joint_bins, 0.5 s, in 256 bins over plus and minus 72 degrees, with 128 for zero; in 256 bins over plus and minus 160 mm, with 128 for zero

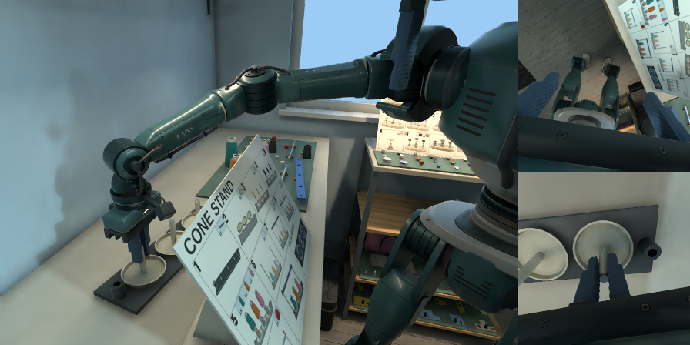R joints 80 42 -101 50 -85 71 -120, 578 -407 886, 1 -2 -100, 79 62 0, 12. L joints 127 13 -89 92 -53 97 -98, 352 -9 1257, 0 0 -100, 0 -100 0, 110. Torso joints 454. Base. Camera 667 113 1295, -53 -73 -42, -82 58 3

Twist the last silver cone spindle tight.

128 127 128 127 127 130 235 0 128 128 128 128 128 128 128 255 128 128 128 128
